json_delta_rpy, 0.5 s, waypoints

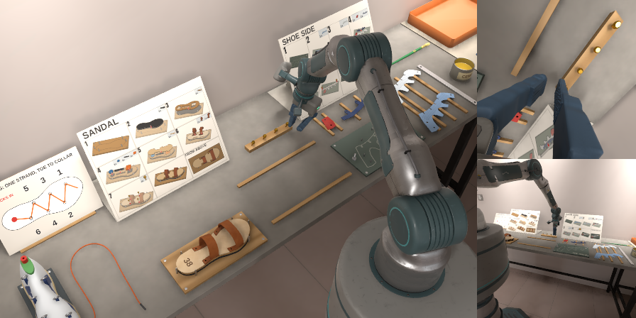R 725 -10 61, 13 12 -98, 78 60 17, 19. Base. Camera -464 573 1354, 63 -20 -75, -31 -95 0

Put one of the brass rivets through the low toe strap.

{"arm": {"position": {"x": 29.4, "y": 10.3, "z": -4.5}, "rotation": {"roll": 10.9, "pitch": 2.4, "yaw": -4.9}}, "base": {"forward": -0.1, "left": 0.2, "turn_left": 0.0}}
